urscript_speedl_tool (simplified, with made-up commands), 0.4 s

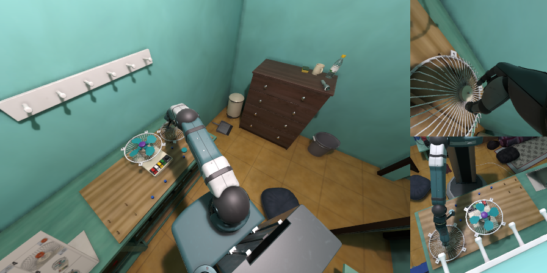R -263 782 792, 21 95 24, -77 0 64, 33, tips 15 14 124, 16 79 126, 6 44 75. Base. Camera 1666, 0 77 64, 100 0 0

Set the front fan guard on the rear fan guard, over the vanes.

speedl(in_tool([0.016, -0.001, 0.032, -0.01, -0.03, -0.04]), a=5)
rq_move(168)
set_thumb([0.000, 0.000, 0.000])
set_index([0.000, 0.000, 0.000])
set_middle([0.000, 0.000, 0.000])
set_base([0.000, 0.000, 0.000])
